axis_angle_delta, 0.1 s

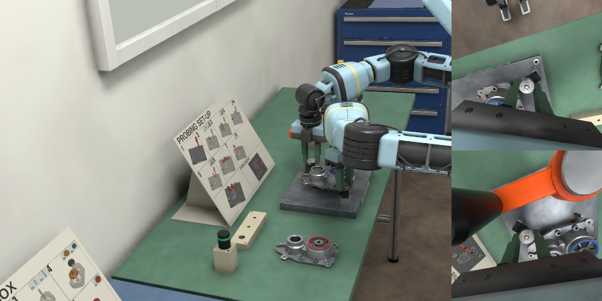R 623 -137 84, -1 0 -100, -99 12 1, 28. L 490 3 84, 0 0 -100, 49 87 0, 28. Base. Camera 181 1522 902, 37 -83 -41, -93 -37 -8

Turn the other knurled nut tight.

right position: 0.0 -0.1 0.1; rotation: 0.00 -0.45 -0.89 1.1; gripper: 4.2
left position: 0.0 0.0 0.1; rotation: 0.00 0.00 -1.00 1.0; gripper: 4.2
base: 0.0 0.0 0.0
